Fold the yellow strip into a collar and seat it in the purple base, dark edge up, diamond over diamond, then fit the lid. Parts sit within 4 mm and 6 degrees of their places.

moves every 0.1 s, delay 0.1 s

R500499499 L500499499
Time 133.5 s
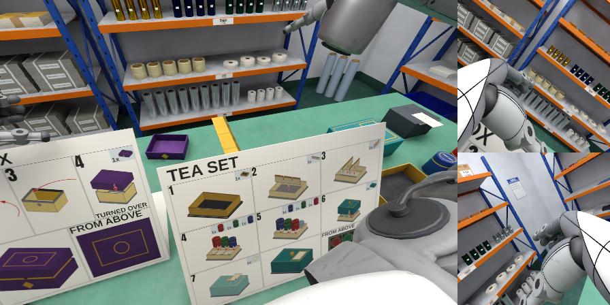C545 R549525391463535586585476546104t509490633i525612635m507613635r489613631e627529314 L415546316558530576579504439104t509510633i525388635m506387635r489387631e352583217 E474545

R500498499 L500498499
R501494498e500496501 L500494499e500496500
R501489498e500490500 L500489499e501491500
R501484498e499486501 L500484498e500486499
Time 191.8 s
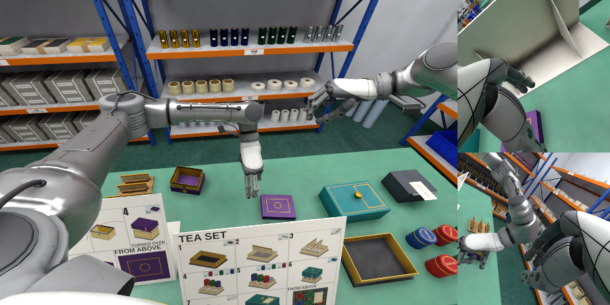C546 R563582363460591514414458530013t516536634i526565635m507565636r489544571e639556267 L516640350500600500481500598104t509510633i526388635m507387635r489457571e438571351 E519546

B502499441
B501499451
B501499465
B501499482
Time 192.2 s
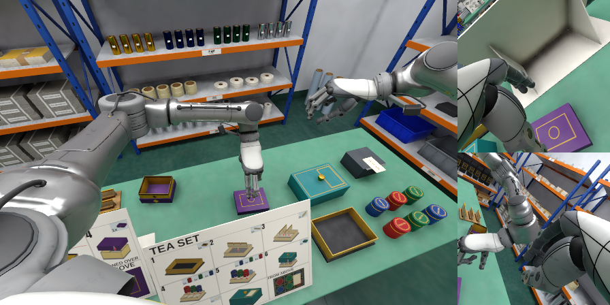C546 R563582363460591514415458530013t516536634i526565635m507565636r489544571e637556271 L516640349500600500481500598104t509510633i526388635m507387635r489457571e434571349 E519546

hold
hold
hold
hold
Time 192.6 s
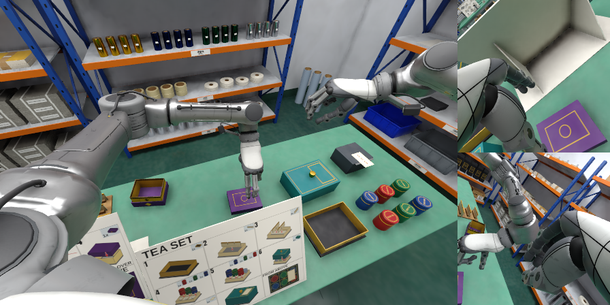C546 R563582363460591514414458530013t516536634i526565635m507565636r489544571e638556271 L516640350500600500481500598104t509510633i526388635m507387635r489457571e434571349 E519546

hold
hold
hold
hold
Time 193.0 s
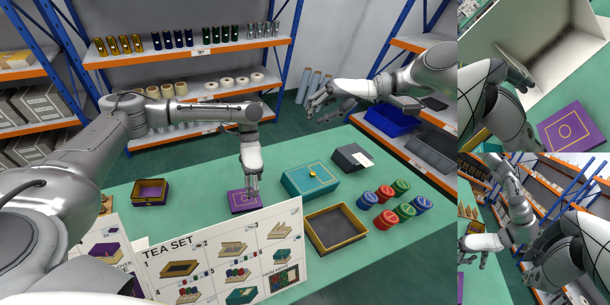C546 R563582363460591514414458530013t516536634i526565635m507565636r489544571e638556271 L516640350500600500481500598104t509510633i526388635m507387635r489457571e434571349 E519546

L499514499
L499528499
L500534500
L500533500
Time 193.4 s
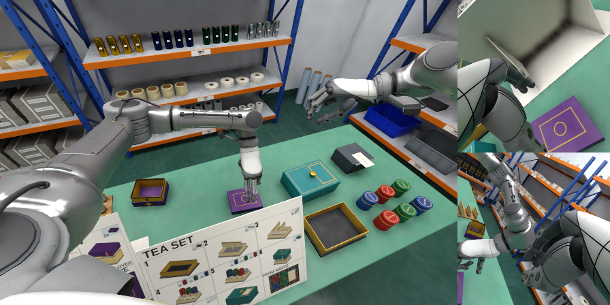C546 R563582363460591514414458530013t516536634i526565635m507565636r489544571e638556271 L516650350500600500481500598104t509510633i526388635m507387635r489457571e436577348 E519546

L499533499
L499531498e510515496
L499518499
L500505499
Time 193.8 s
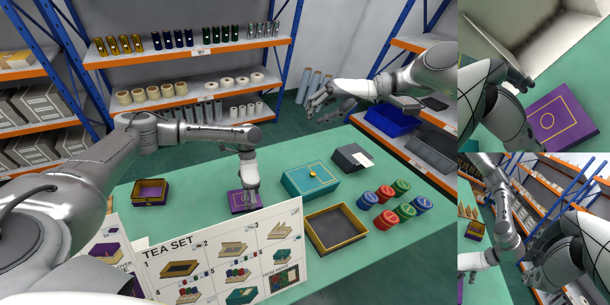C546 R563582363460591514414458530013t516536634i526565635m507565636r489544571e638556271 L516663350500600500481500598104t509510633i526388635m507387635r489457571e439583346 E519546

hold
hold
L499509499
L499520499
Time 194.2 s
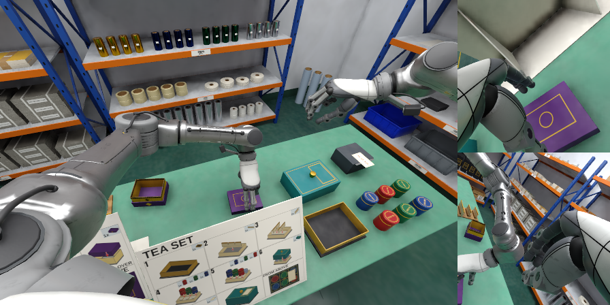C546 R563582363460591514414458530013t516536634i526565635m507565636r489544571e638556271 L516663350500600500481500598104t509510633i526388635m507387635r489457571e439583346 E519546

L499522499
L500519500
L499511499
hold
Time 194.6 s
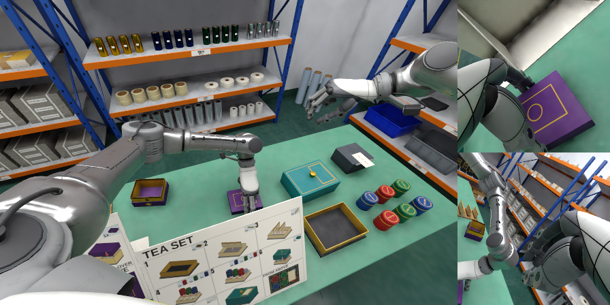C546 R563582363460591514414458530013t516536634i526565635m507565636r489544571e638556271 L516673350500600500481500598104t509510633i526388635m507387635r489457571e441589344 E519546

hold
Lt501495501i500503501m500502500
Lt501492501i500506501m500505500
hold
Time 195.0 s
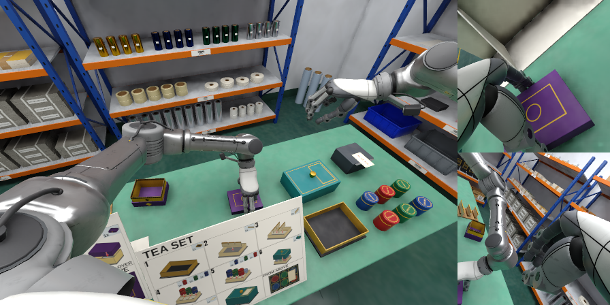C546 R563582363460591514414458530013t516536634i526565635m507565636r489544571e638556271 L516673350500600500481500598100t509506634i526390636m507389635r489457571e441589344 E519546

Lt501495500m500505500
Lt500501500i500498500m500505500
Lm500505500
Lt500494501i500503500m500501500
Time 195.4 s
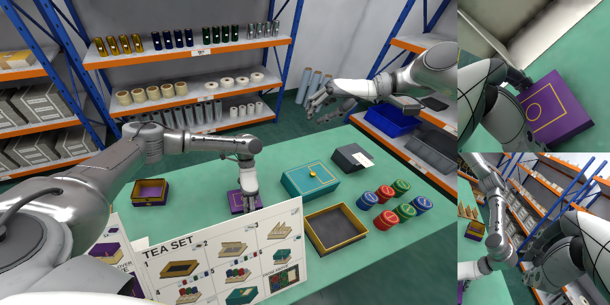C546 R563582363460591514414458530013t516536634i526565635m507565636r489544571e638556271 L516673350500600500481500598098t509506633i526390636m507394635r489457571e441589344 E519546

Lt501483502i499508501m500503500r500499497
Lt501475501i499511501m500507500r500500497
Lt501477501m500510500r500500497
Lt500479501i499511502m500512501r500500497
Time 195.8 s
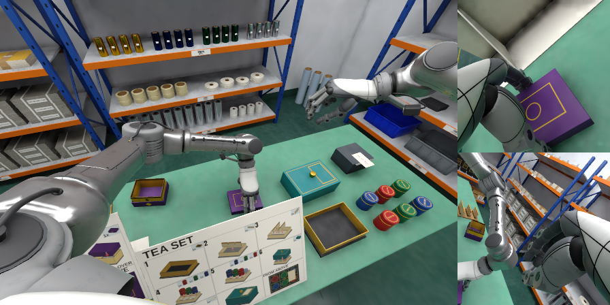C546 R563582363460591514414458530013t516536634i526565635m507565636r489544571e638556271 L516673350500600500481500598091t510500634i526393635m507393635r489457568e441589344 E519546

Lt500480500m500512500r500500497
Lt500480500r500500497
Lt500480501r500499497
Lt500480501r500499497
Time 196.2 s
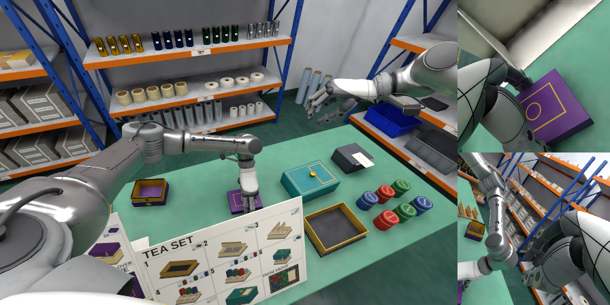C546 R563582363460591514414458530013t516536634i526565635m507565636r489544571e638556271 L516673350500600500481500598090t510500634i525394636m507394635r489456565e441589344 E519546

L500496499t500479500r500499497
L500479499t500479500i500509501r500499497
L499460499t500479500
L497452499500501501500t500479501r500499498e494473510
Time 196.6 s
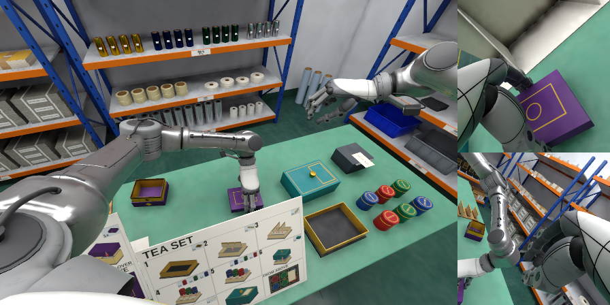C546 R563582363460591514414458530013t516536634i526565635m507565636r489544571e638556271 L516664350500600500481500598090t510500634i526395636m507394635r489455561e438585345 E519546

L494452499501501501500t499479501r500499499e493470510
L482459499504501501500t499479501m499511500e479474505
L467469500507502500500t499479501e465478500
L455481500510502500500t499479501e456481495
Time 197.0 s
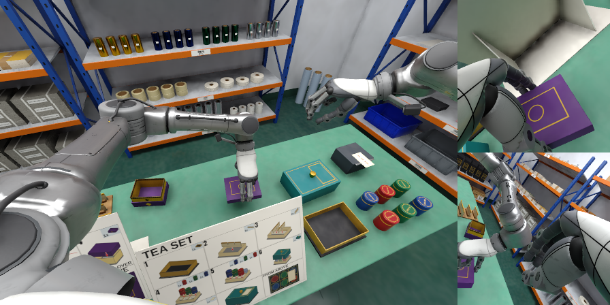C546 R563582363460591514415458530013t516536634i526565635m507565636r489544571e637556271 L508646350500600508483493598090t510501634i526395636m507394635r489454560e427572348 E519546

L448490500511501500500t499479500e452483490
L446494499511501500500t499479500
L447495499511502500500t499479500
L448496500511502500500t499479501
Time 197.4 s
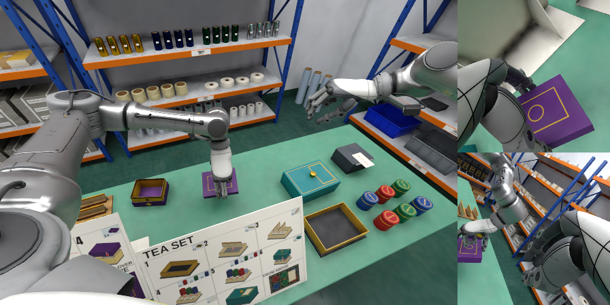C546 R563582363460591514414458530013t516536634i526565635m507565636r489544571e638556271 L486643351501597525485475596090t510501634i526395636m507394635r489454560e405565341 E519546

L448497500510501500500t499479501
L448498501506501501500t499479501
L449499502500502502500t499479500
L448501503495502503500t499480500
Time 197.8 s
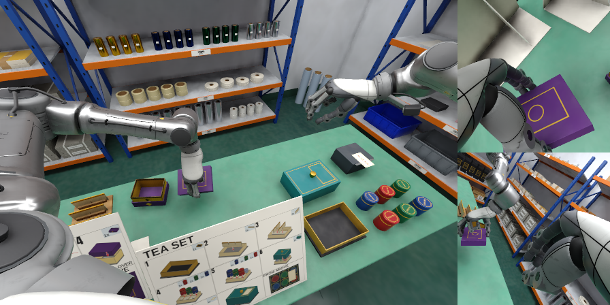C546 R563582363460591514414458530013t516536634i526565635m507565636r489544571e638556271 L463642353501594534487467593090t510500634i526395636m507394635r489454560e387558331 E519546

L449502503491502505500t499480500e484485488
L449504504490501505500t499479501
L450504504490501505500t499479501
L449504503490502505500t499479501
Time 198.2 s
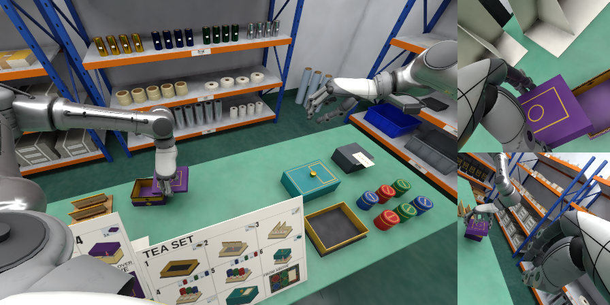C546 R563582363460591514414458530013t516536634i526565635m507565636r489544571e638556271 L443643354497597523491477597090t510501634i526395636m507394635r489454560e381553326 E519546

L451505503491502506500t499479501
L461511502493502505500t498479500
L473516501496501504500t498480500
L487511501498501503500t498480500
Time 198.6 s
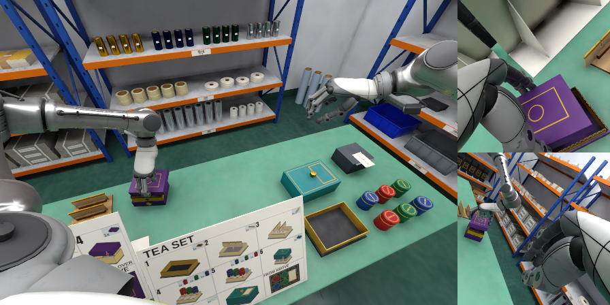C546 R563582363460591514414458530013t516536634i526565635m507565636r489544571e638556271 L424648355491599511495489599090t510500634i526395636m507394635r489454560e378552322 E519546

L497503500t498480501
Lt498479501
Lt498479501
Lt498479500
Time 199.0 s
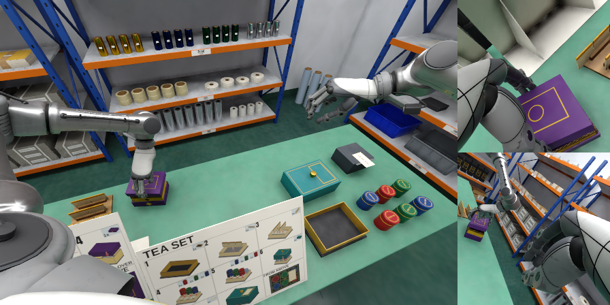C546 R563582363460591514414458530013t516536634i526565635m507565636r489544571e638556271 L421650355489599510496490599090t510501634i526395636m507394635r489454560e378554322 E519546

Lt498479500
L501499499t498480500m500511500
L502499499t498480500
Lt498479501
Lt498479501
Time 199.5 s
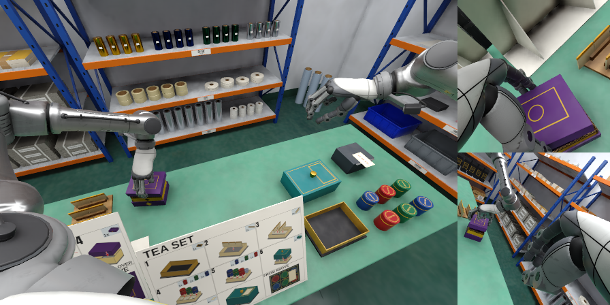C546 R563582363460591514414458530013t516536634i526565635m507565636r489544571e638556271 L422650356489599510496490599090t510501634i526395636m507394635r489454560e378554323 E519546

Lt498479501
Lt498480500
L501499499500499502500t497480500
L502499499499497504500t497480500
L502500499498496505500t497480500
L502500499498496506500t497479501
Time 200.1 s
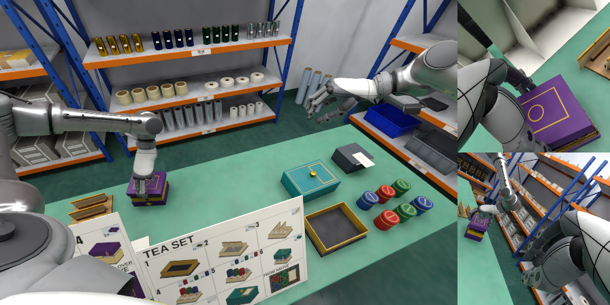C546 R563582363460591514414458530013t516536634i526565635m507565636r489544571e638556271 L422650356485599508493491599090t510501634i526395636m507394635r489454560e379555324 E519546

L502502499499497505500t497479501
L501504500t497480501
L500505499t497480500
L499506499t497480500
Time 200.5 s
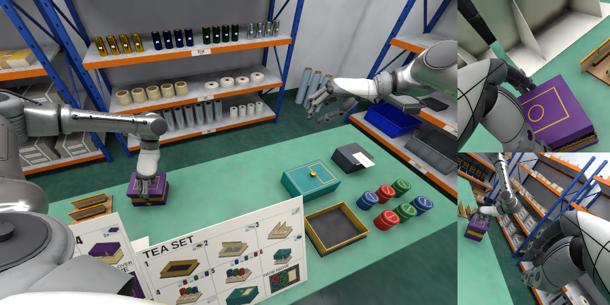C546 R563582363460591514414458530013t516536634i526565635m507565636r489544571e638555271 L422652356480598506490492599090t510501634i526395636m507394635r489454560e381557326 E519546

L499505500t497480500
L498501502t497480500
L496499503t497480500
L495499503t497480501
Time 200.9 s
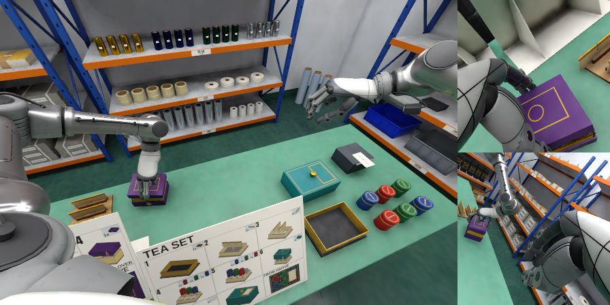C546 R563582363460591514414458530013t516536634i526565635m507565636r489544571e638555271 L421654357480598506490492599090t510501634i526395636m507394635r489454560e381558326 E519546

L496500501499500499500t497480501
L498501501498500497500t497480501
L499502501497500496500t497480500
L498503500496500496500t497480500
